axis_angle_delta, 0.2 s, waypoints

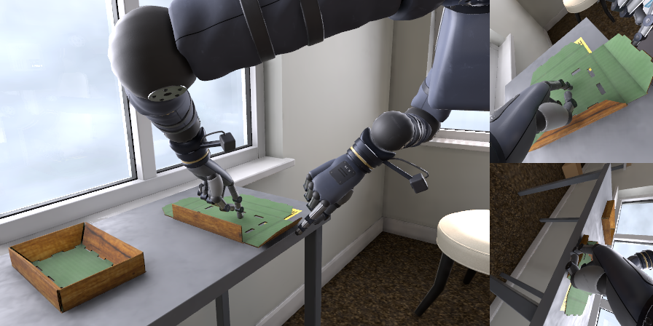R 328 4 812, 56 -32 -77, 32 93 -16, 0, tips 33 78 95, 29 110 121, 5 40 64, -10 37 59, -22 38 55. L 509 118 803, 0 20 -98, 1 98 20, 0, tips 33 -78 95, 32 -114 120, 5 -40 64, -10 -37 59, -22 -38 54. Camera 18 675 1115, 57 -78 -25, -81 -58 -4

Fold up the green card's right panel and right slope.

right position: 0.3 -0.1 -0.2; rotation: 0.20 0.98 0.07 0.3; thumb: 0.0 0.0 0.0; index: 0.0 0.0 0.0; middle: 0.0 0.0 0.1; ring: 0.0 0.1 0.0; little: 0.0 0.0 0.0
left position: -0.1 0.5 -2.0; rotation: 0.99 0.12 0.05 2.6; thumb: 0.0 0.1 0.0; index: -0.4 0.4 0.2; middle: 0.0 0.0 0.0; ring: 0.0 0.0 0.0; little: 0.0 0.0 0.1
